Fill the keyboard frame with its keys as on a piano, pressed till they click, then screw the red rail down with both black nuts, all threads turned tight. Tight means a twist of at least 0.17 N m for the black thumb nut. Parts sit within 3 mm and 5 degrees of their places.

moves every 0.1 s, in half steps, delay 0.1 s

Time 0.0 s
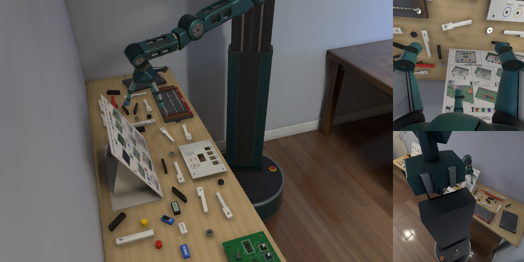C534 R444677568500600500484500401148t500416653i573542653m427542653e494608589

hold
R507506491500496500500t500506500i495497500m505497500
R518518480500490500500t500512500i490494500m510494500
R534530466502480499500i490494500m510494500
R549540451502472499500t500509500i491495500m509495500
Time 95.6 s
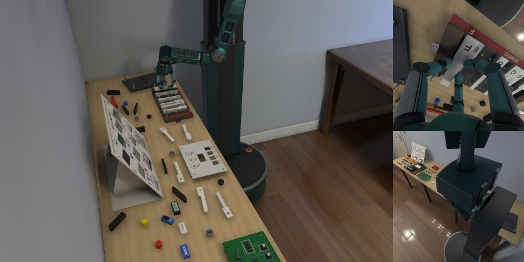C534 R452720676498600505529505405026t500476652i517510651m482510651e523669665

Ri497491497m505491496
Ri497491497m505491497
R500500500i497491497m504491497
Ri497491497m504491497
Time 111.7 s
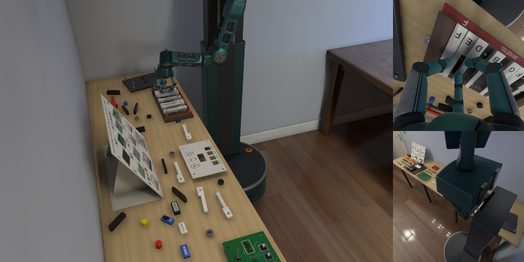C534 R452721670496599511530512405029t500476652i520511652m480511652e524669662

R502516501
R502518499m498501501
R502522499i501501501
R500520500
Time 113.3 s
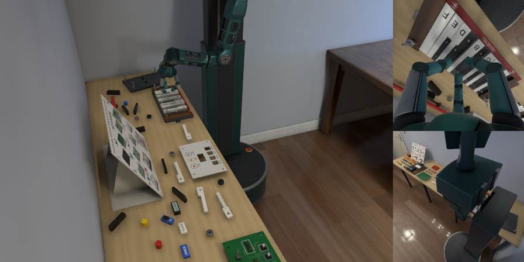C534 R458713654494599509555510417031t500476652i521512653m479512652e529670660

R547486374495436495500
R547490374495436495500
R548494372495436495500
R547500374495436495500
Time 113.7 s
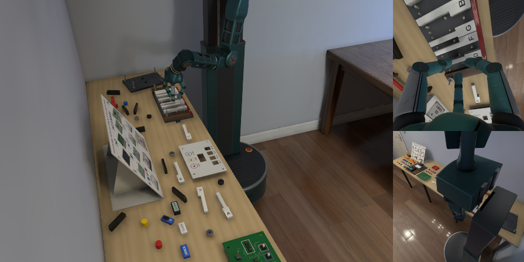C534 R468710627495600504587507451031t500476652i521512653m480512652e535671657

R548506372497436495500
R546516372497436495500
R544526377498438493500
R537534396498446493500
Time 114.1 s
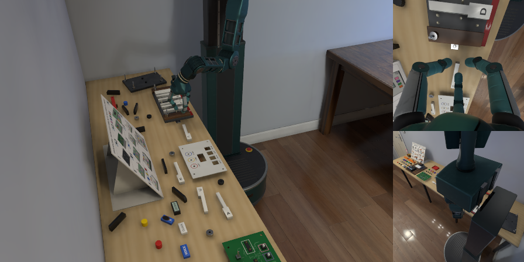C534 R478712601497600501600503495031t500476652i521512653m480512652e536670652

R529538419497458495500
R519538447499474498500
R510532472498486499500
R503518488
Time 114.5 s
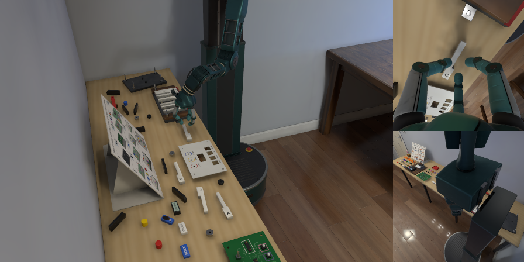C534 R484720586500600501598500522031t500476652i521512653m480512652e535669645

R501508498
hold
hold
hold
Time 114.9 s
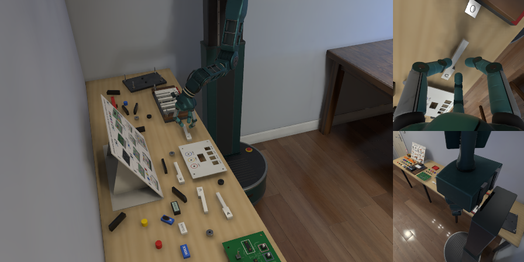C534 R484722585500600500597500523031t500476652i521512653m480512652e535669645

R496510499
R494520498
R494526498
R494528500
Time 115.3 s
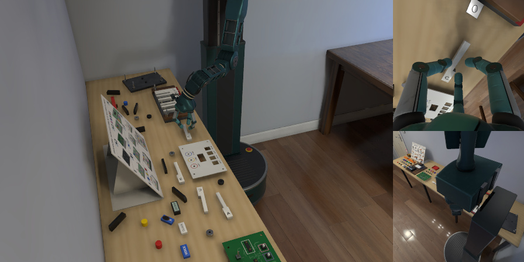C534 R483724585500600500597500523031t500476652i521512653m480512652e535668645

R496526501
R500522500
hold
R500504500
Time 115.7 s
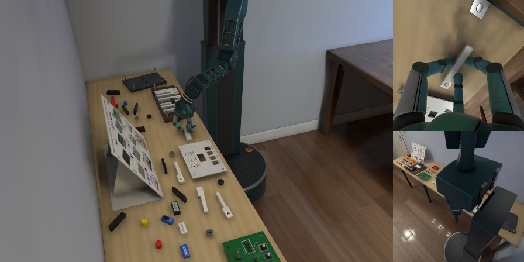C534 R483729585500600500597500523031t500476652i521512653m480512652e535668645

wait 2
Rt500502501i497498500m502499500
Rt500504501i495497500m504498500
Rt500504500
Rt500506500i495497500m504498500
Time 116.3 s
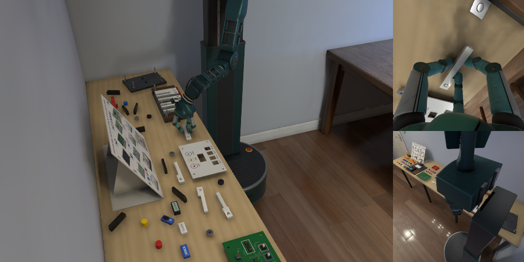C534 R483730585500600500597500523027t500478653i519511653m481511652e535668645

Rt500502499i498499499m502499499
Rt500506498i493496496m506496497
Rt500509495i488493493m511494494
Rt500511495i487492493m512493494
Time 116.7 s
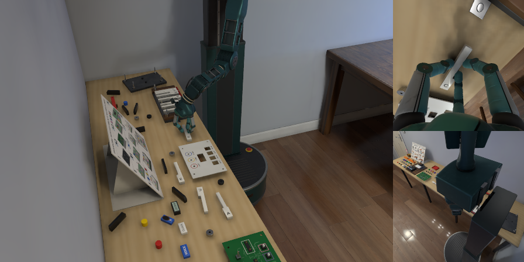C534 R483730585500600500597500523020t500481652i515509652m484509652e535668645

R500496500t500511495i489494495m510494495
R500484500t500512495m508495496
R500466500500502500500t500511495i492495495
R499444504500510500500i490494494m509495495
